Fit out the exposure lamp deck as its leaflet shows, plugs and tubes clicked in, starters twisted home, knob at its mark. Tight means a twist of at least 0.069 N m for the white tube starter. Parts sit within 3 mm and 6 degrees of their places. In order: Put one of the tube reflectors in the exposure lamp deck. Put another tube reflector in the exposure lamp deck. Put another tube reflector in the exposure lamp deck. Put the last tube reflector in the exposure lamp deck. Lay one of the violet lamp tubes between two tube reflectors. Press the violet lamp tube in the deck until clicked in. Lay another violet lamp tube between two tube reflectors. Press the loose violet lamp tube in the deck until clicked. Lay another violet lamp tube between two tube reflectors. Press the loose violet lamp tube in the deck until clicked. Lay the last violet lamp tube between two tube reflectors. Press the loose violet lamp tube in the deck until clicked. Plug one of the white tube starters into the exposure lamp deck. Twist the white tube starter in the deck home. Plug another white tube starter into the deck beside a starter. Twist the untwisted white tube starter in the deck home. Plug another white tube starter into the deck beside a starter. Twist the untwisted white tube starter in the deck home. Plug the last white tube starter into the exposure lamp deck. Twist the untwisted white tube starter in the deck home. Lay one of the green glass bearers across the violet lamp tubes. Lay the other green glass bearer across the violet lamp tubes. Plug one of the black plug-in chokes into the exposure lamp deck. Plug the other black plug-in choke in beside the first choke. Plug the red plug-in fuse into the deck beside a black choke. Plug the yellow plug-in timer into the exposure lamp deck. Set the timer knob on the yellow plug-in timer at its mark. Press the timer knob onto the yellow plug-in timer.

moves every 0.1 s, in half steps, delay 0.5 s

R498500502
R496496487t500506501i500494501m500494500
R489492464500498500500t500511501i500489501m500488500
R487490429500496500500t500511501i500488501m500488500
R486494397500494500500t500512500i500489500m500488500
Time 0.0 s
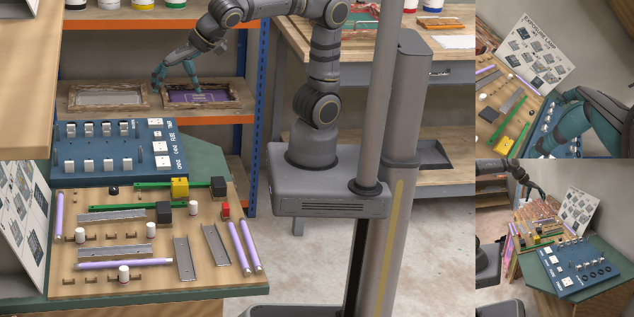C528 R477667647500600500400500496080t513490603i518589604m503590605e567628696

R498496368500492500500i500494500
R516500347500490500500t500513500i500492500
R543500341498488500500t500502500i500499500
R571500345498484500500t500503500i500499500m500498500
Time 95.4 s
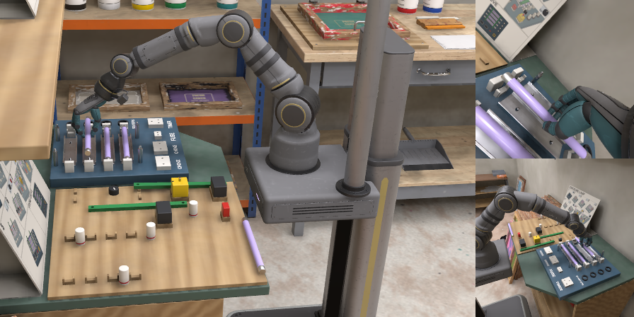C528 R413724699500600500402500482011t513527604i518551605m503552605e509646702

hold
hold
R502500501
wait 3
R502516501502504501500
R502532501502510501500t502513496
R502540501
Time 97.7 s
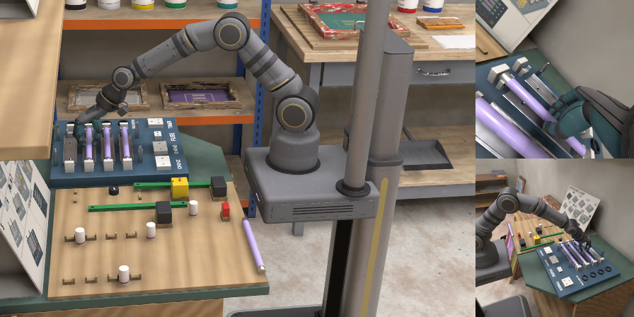C528 R413731699500600501401500486013t513527604i518552605m504553605e508647701

hold
hold
hold
R500498500t500504500i500495500m500494499
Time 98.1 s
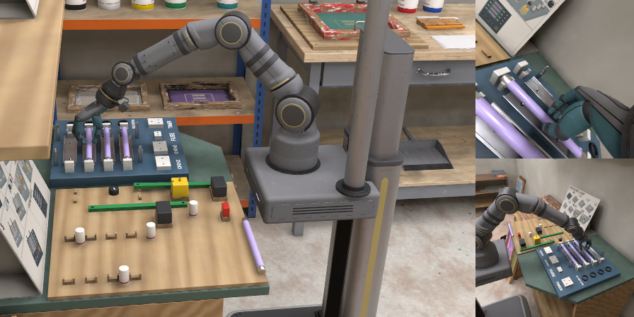C528 R413728699500600501402500482018t512524604i518554605m504556606e509646702

R500496500
Rt500504500i500495500m500495500
Rt500504500i500495500m500496500
R500500500m500496500
R500502500t500503500
R500506500t501510497i499493497m500497499
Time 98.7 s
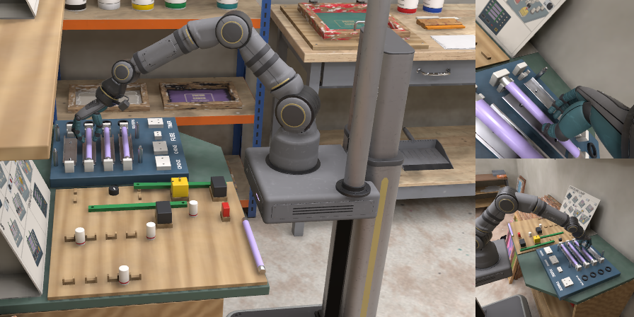C528 R413727699500600501402500482018t512524604i518555605m504555605e509646702

R500508500t500501500i500499500m499500500
R499514502t501506498i500495498m500498499
R499518502t502515494i499490496m500495498
R499526502t503523488i499485492m501492496
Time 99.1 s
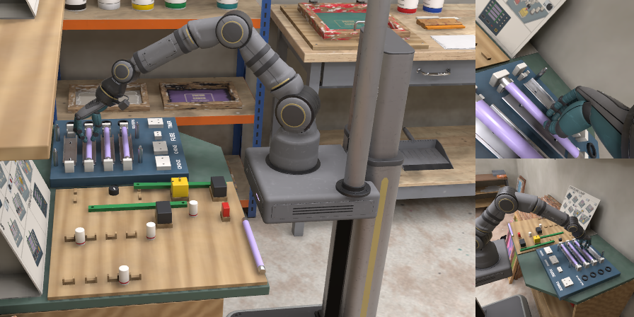C528 R413727699500600501402500482005t513530604i518548606m504548605e509646702

R502530501t502516493i499489495m500495498
R501532502499500498500t501510496i500493497m500498500
R501530502t501504498i501496499m500503502
R502524501t500501500i501498500m500504502
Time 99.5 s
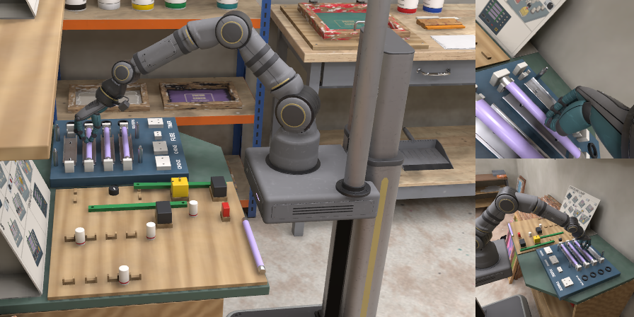C528 R413728698500600501402500482000t513534603i518545605m503546604e509646702

R502514501
R502506501
R502500501
hold
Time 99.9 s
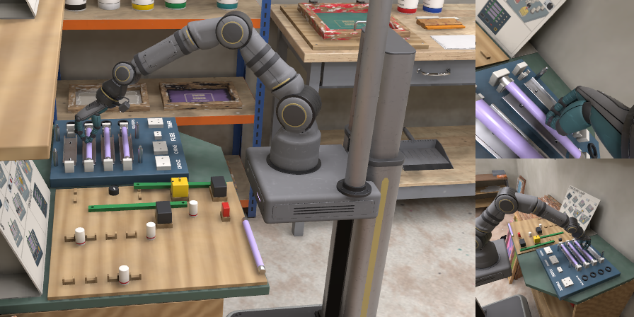C528 R413728699498600500402498483000t513536603i517544604m504541602e508647702

hold
Rt500499500i499498499
Rt500498500i499499499m500503502
Rt500497500
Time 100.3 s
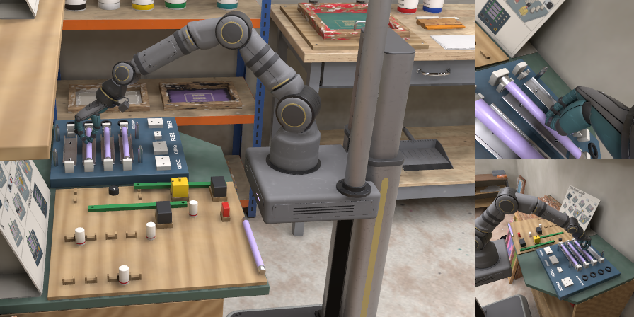C528 R413728699499600500402499482000t513535603i518545605m504542602e509647702

Rt500497501i500502500m500504502
Rt500492502i500509501m499512503
R500506500t500490501i500513501m499517503
R498508499i500509501m499518503
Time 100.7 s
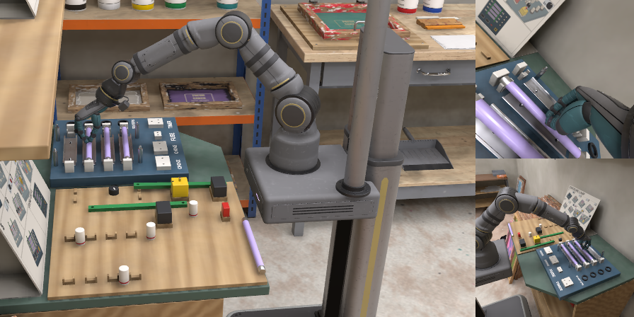C528 R413728699500600500402500482000t513535603i518545605m504543603e509647702

R498510499i500504500m500507501
R500510500m500499500
R500512500m500496499
R500510500m500496499
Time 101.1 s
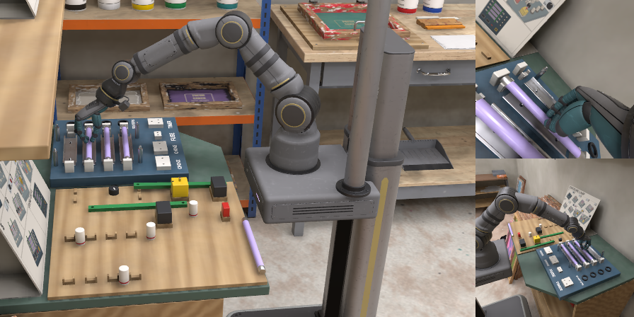C528 R413728699500600500402500482007t513529604i517550605m504549604e509646702

hold
Ri500499500
hold
hold
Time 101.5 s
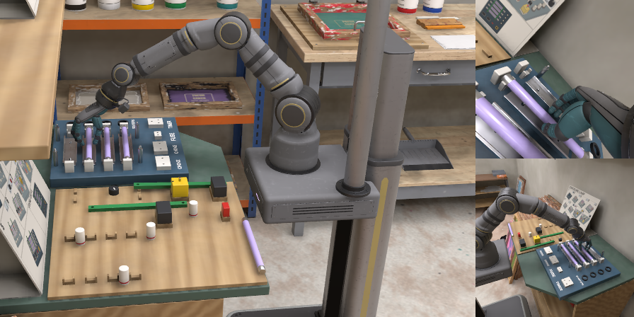C528 R413729699500600500402500482021t513523604i517556605m503559606e508647702

Rt500504500i500495500m500495500
hold
R499500502t500504500
Rt500503499i500497499m500499499
Rt501517494i500488495m501495497
Rt503528486i499480491m501491495
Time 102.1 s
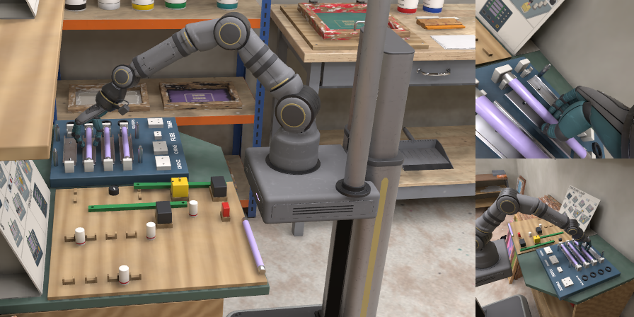C528 R413730698500600500402500482020t513523604i517556605m503556605e508648702

Rt504531483i499478489m501489495
Rt505533481i500476488m500488495
Rt505535479i501474486m500487494
Rt505533480i500475487m500488494
R500496500t504530484i500478489m501490495
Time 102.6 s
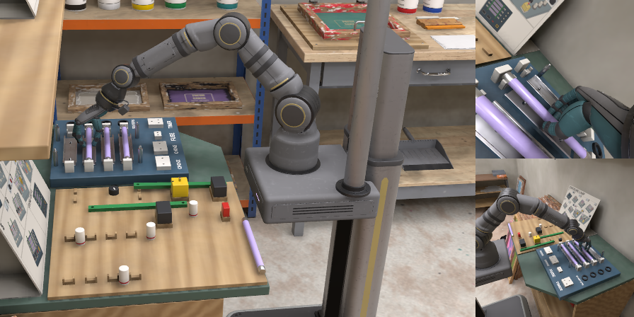C528 R413731699500600500402500482012t513527604i518551605m503552605e508648702

R500494500t503525488i499482492m501491496
Rt502521491i499484494m501493497
Rt502518493i501487495m500494498
Rt502516494i502488495m500495498
Rt502514495i501489496
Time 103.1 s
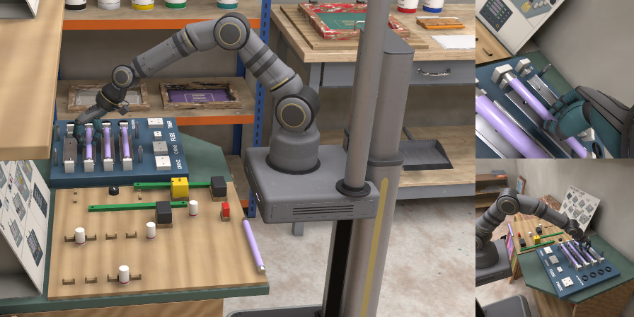C528 R413731699500600500402500482009t513529603i517551605m503551604e508648703

Rt501513495i499490496m500496498
Rt501516494i499489496m500495498
Rt501513495i499490496m500496498
Rt500505499i500497499m500498500
R500492500t500499500i501500500m500501500
